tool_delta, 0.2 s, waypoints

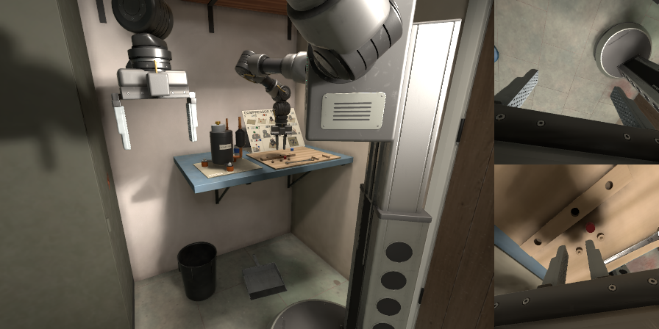R 180 276 1251, 0 100 -1, 100 0 2, 28. L -165 73 435, 0 100 1, 86 0 51, 110. Base. Camera 356, -1 28 96, 100 3 0

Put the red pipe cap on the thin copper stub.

R508522522499501486500 L500500500 B500500500
